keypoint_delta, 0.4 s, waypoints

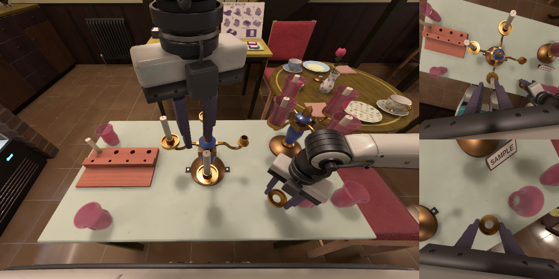R 217 488 169, 0 100 0, 74 0 -68, 57. L -24 228 197, -1 100 3, 92 0 39, 31. Base. Head 0 50. Camera 553, 0 77 64, 100 0 0

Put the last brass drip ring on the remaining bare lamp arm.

R450371561500501491502501509 L377491564560499505441499527 B500500500
